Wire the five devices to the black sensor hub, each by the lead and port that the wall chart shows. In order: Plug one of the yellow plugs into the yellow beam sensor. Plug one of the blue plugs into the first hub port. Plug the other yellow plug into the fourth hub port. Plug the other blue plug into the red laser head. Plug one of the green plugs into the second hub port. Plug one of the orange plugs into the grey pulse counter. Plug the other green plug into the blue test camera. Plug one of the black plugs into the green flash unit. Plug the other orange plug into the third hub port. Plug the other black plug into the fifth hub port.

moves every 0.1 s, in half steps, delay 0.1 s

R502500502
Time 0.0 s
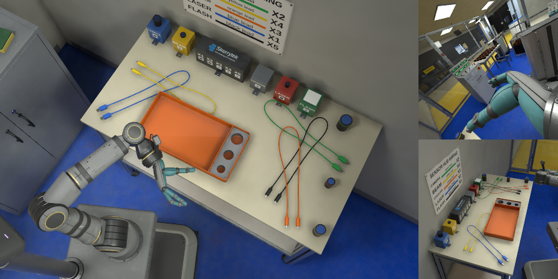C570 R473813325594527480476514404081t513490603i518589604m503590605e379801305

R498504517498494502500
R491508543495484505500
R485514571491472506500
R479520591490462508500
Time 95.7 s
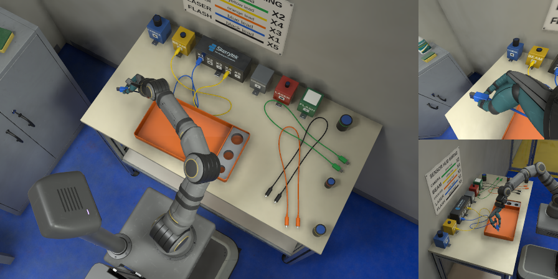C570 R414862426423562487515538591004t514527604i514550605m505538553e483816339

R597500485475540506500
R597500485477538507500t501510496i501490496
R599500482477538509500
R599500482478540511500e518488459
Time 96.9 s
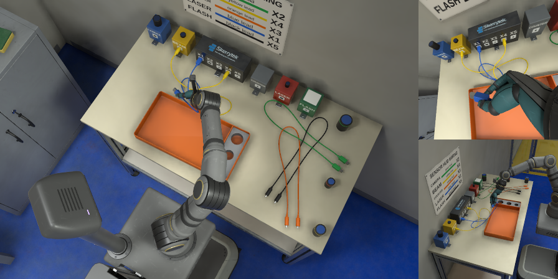C570 R465862420415545527552576540004t514527603i513550605m505538553e491807317

R597500483486540521500
R595500483488540521500
R595502483488538521500
R595502483489538523500
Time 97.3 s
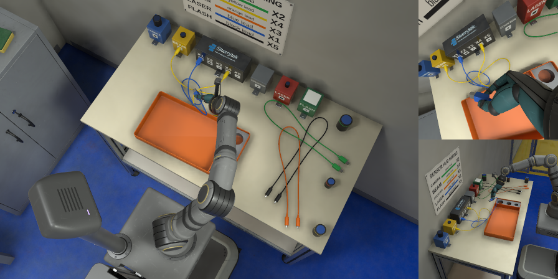C570 R482862417418537543549584521004t514527603i513550605m505538553e494808313

R595502483491540523500
R594502481493540524500
R594502481495540524500
R595502483495540524500e524516480
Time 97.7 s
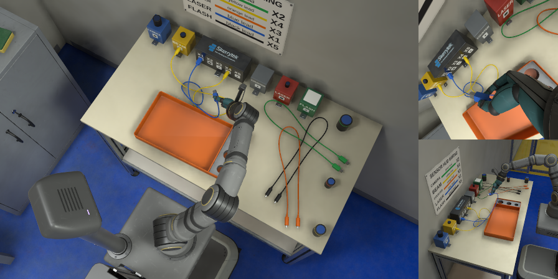C570 R496862415424529558541591508004t514527603i513550605m505538553e496809311

R593502484497540525500e524518480
R595502483499540525500
R593502484501540524500
R593500484501540524500
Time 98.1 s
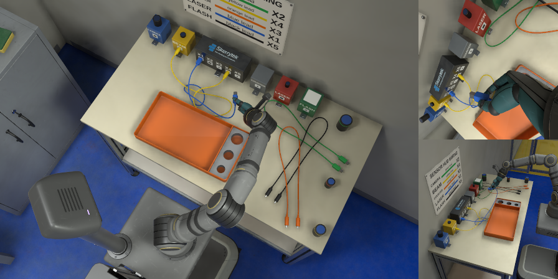C570 R515862413438519576526596498004t514527603i513550605m505538553e501812307

R593502484503540524500
R593502484505540523500
R591504484505540523500t500513496i502487495
R588510489507540523500t500511497i502488496
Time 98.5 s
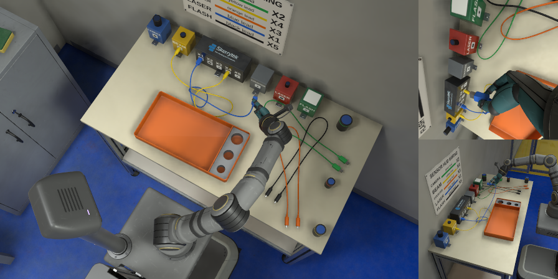C570 R531862411456509589511599495004t514527603i513550605m505538553e504815305

R580522493509538523500t501514496i503485495
R566540504508532519500t502516494i503483493
R552556511507526515500t502519493i503480491e533544501
R535570521504518509500t503521491i504478489
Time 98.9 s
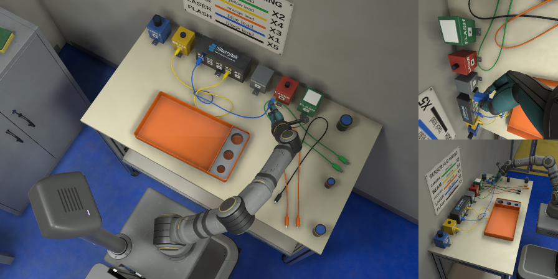C570 R544868411474501596499600499003t513528604i514550605m505538553e508820305

R524576523t503523490i504476488
R518578527
R516580527t503520492i504479491
R516580527t502513496i502487495
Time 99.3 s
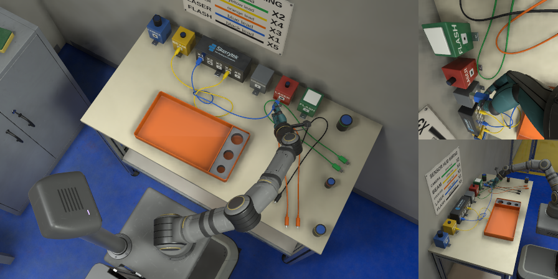C570 R547879415478499597496600500003t513528604i514549605m505538553e512827307

R516578527t502514495i502485494
R514574526t502512496i502487495
R513566524t502510497i502489496
R513548520
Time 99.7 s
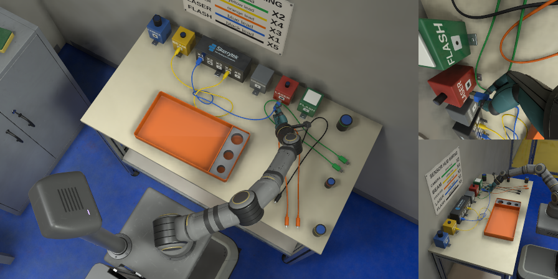C570 R550892420478500597497600500004t513528604i513550605m505538553e516837313

R510532518t501510497
R506516511
hold
hold
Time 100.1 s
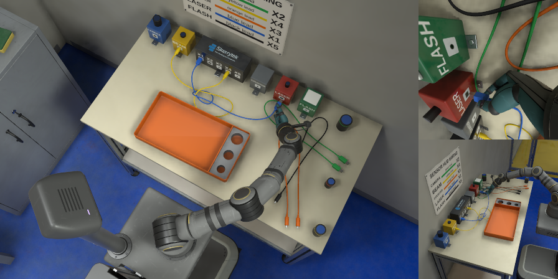C570 R551898422478500597497600500004t514527604i513550605m505538553e516843318

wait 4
R498500502
hold
hold
hold
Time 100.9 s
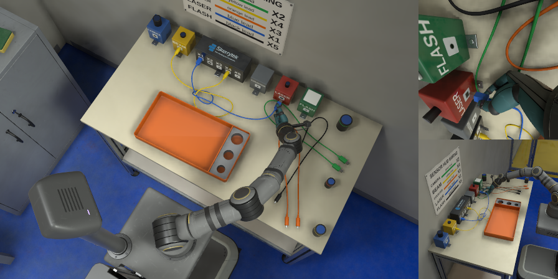C570 R551898423478500598497600500004t514527604i513550605m505538553e516843318

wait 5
R502498502499496496500
R503498505496492493500
R504498507496490491500
R504498507496492491500
hold
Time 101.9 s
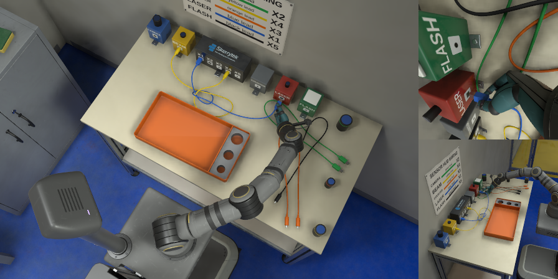C570 R552898423474502597500600498004t514527604i513550605m505538553e516844319

hold
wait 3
R498500500
R498502502
R499502504
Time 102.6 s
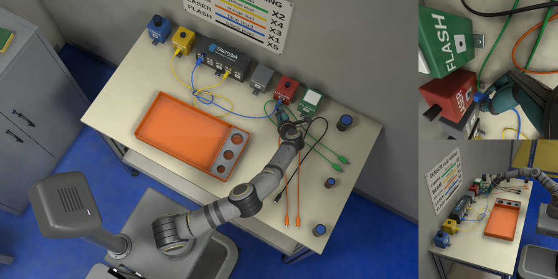C570 R552898424473503596503600497004t514527604i513550605m505538553e516844321

R502502508
R504500509
R505498511
R504498509
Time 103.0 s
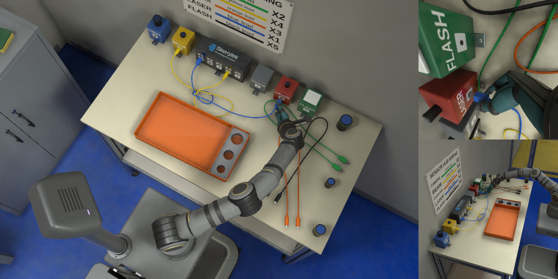C570 R552898425473503596503600497004t514527604i513550605m505538553e515845322

hold
Rt502513496i503485495
Rt502516494i503483493
Rt503518493i503480491
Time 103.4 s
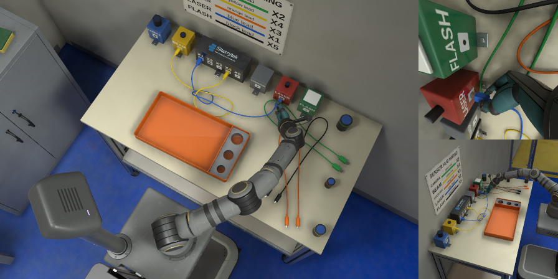C570 R552898426473504596503600497004t513528604i514550605m505538553e515846323

Rt503520492i503478490
Rt503522491i504476488
Rt504523490i504475487
hold
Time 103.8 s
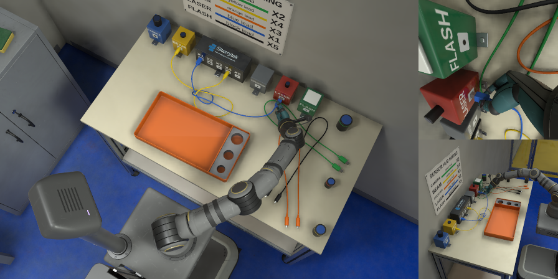C570 R552898426473504596503600497003t513528604i514549605m505538553e515846323

Rt504524490
hold
hold
R504496507t506530485i507469482
R507494515t505532483i507468480
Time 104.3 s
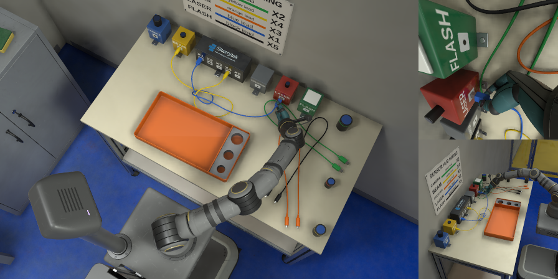C570 R552898426473503596503600497003t513528604i513549605m505538553e515846323

R511494522t506532483
R511496524i507467480
R509494521500500500500
Rt506531483
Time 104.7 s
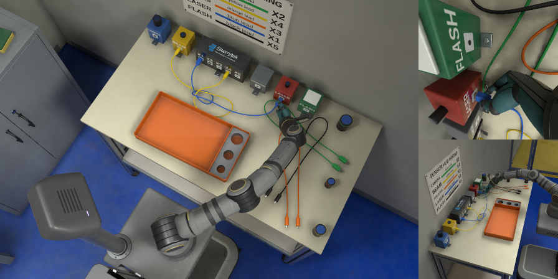C570 R553898427472504596502600497002t511530603i513550605m505538553e514848326

hold
hold
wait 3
R505496515
hold
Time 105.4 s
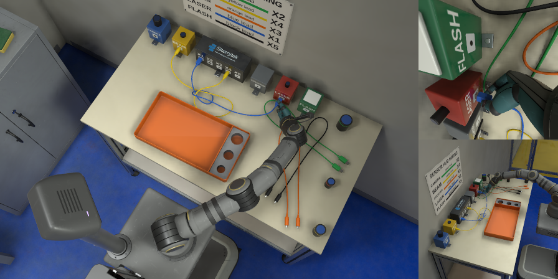C570 R554898428472504596502600496001t509531603i513551606m505538553e514849327

R508494517
R508494519
hold
hold
